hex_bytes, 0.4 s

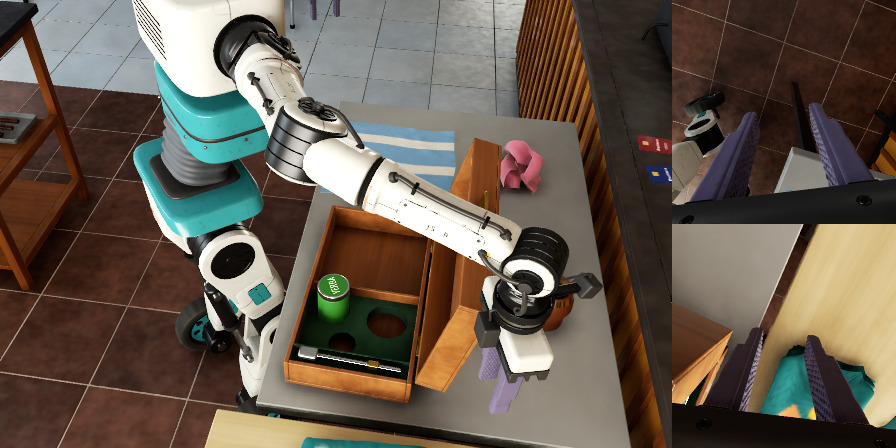R 221 796 503, -1 100 1, 12 1 -99, 42. L -25 794 1608, 0 100 0, 95 0 31, 50. Base. Camera 973, 0 69 72, 100 0 0

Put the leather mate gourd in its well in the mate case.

BAE5E68837FA7FC5E73838008008008008008009BF800800800
